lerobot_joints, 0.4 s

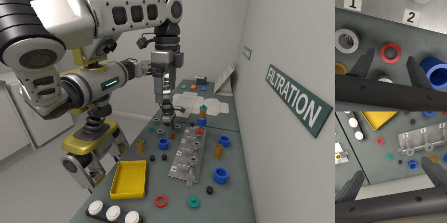R joints 136 28 -104 92 -50 98 -118, 391 -103 425, 0 0 -100, 0 100 0, 110. L joints 88 62 -123 133 -127 65 82, 316 229 44, 17 0 -98, 1 -100 0, 63. Torso joints 417. Base. Camera 534 -532 594, -27 84 -46, 95 31 1
{"right_j1.pos": 135.8, "right_j2.pos": 28.1, "right_j3.pos": -104.0, "right_j4.pos": 92.2, "right_j5.pos": -50.0, "right_j6.pos": 97.8, "right_j7.pos": -118.1, "right_grip.pos": 100, "left_j1.pos": 87.6, "left_j2.pos": 62.2, "left_j3.pos": -122.6, "left_j4.pos": 133.2, "left_j5.pos": -127.1, "left_j6.pos": 64.7, "left_j7.pos": 82.2, "left_grip.pos": 57, "t1.pos": 417.0, "forward.pos": 0.0, "left.pos": 0.0, "turn_left.pos": 0.0}

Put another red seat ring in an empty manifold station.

{"right_j1.pos": 135.7, "right_j2.pos": 28.1, "right_j3.pos": -104.0, "right_j4.pos": 92.1, "right_j5.pos": -50.0, "right_j6.pos": 97.8, "right_j7.pos": -118.1, "right_grip.pos": 100, "left_j1.pos": 86.2, "left_j2.pos": 61.4, "left_j3.pos": -122.8, "left_j4.pos": 132.1, "left_j5.pos": -128.5, "left_j6.pos": 63.9, "left_j7.pos": 82.8, "left_grip.pos": 57, "t1.pos": 416.9, "forward.pos": 0.0, "left.pos": 0.0, "turn_left.pos": 0.0}
